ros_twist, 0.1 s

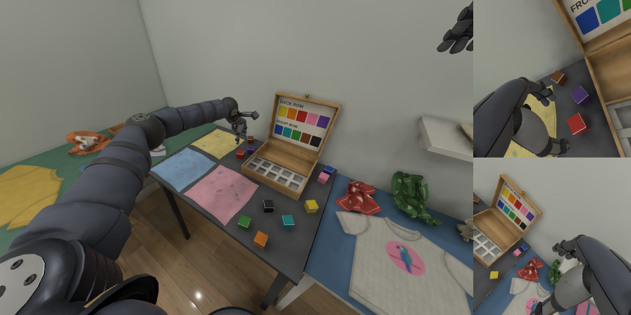R 490 -140 1350, 0 0 -100, 100 0 0, 96, tips 15 -12 123, 21 106 124, 4 106 125, -13 107 122, -28 104 102. L 750 306 935, -1 0 -100, -100 -8 1, 64, tips 15 -7 125, 24 -87 126, 6 -86 125, -10 -40 66, -21 -39 59. Base. Head 25 40. Camera 128 36 1373, 69 32 -64, 42 -91 0

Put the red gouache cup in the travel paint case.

right_twist: {linear: {x: 0.000, y: 0.000, z: 0.000}, angular: {x: 0.00, y: 0.00, z: 0.00}}
right_gripper: {position: 0.096}
right_thumb: {thumb_x: 0.000, thumb_y: 0.000, thumb_z: 0.000}
right_index: {index_x: 0.000, index_y: 0.000, index_z: 0.000}
right_middle: {middle_x: 0.000, middle_y: 0.000, middle_z: 0.000}
right_ring: {ring_x: 0.000, ring_y: 0.000, ring_z: 0.000}
right_little: {little_x: 0.000, little_y: 0.000, little_z: 0.000}
left_twist: {linear: {x: 0.019, y: 0.007, z: -0.110}, angular: {x: 0.00, y: 0.00, z: 0.00}}
left_gripper: {position: 0.058}
left_thumb: {thumb_x: 0.000, thumb_y: -0.024, thumb_z: 0.000}
left_index: {index_x: 0.000, index_y: 0.020, index_z: 0.000}
left_middle: {middle_x: 0.000, middle_y: 0.000, middle_z: 0.000}
left_ring: {ring_x: 0.000, ring_y: 0.000, ring_z: 0.000}
left_little: {little_x: 0.000, little_y: 0.000, little_z: 0.000}
cmd_vel: {linear: {x: 0.000, y: 0.000}, angular: {z: 0.00}}
head: {pan: 0.00, tilt: 0.00}
